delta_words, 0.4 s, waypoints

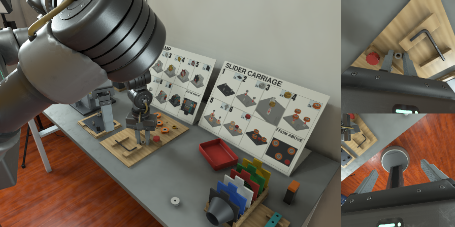R -165 353 537, 0 100 0, 40 0 -92, 110. L -111 666 807, 0 100 0, -98 0 17, 26. Base. Camera 680, 0 55 83, 100 0 0

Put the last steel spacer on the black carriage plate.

R right 0 L right 0 close 16 B500500500
